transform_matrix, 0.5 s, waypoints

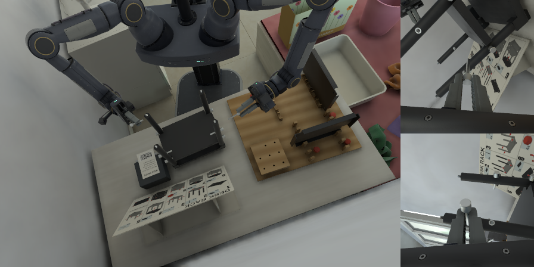R 485 -162 226, 59 78 22, 25 9 -97, 5. L 432 238 179, 57 -81 -12, 56 50 -66, 12. Base. Camera 852 252 1092, -34 -17 -93, -5 98 -17
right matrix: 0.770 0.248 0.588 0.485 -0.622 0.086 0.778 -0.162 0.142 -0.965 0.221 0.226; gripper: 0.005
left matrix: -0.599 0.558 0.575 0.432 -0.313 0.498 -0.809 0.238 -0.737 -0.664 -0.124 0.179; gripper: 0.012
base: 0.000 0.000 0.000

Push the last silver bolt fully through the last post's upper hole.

right matrix: 0.776 0.250 0.579 0.485 -0.612 0.080 0.787 -0.162 0.150 -0.965 0.215 0.226; gripper: 0.000
left matrix: -0.472 0.640 0.606 0.370 -0.567 0.306 -0.765 0.182 -0.675 -0.704 0.219 0.184; gripper: 0.000
base: 0.000 0.000 -0.001
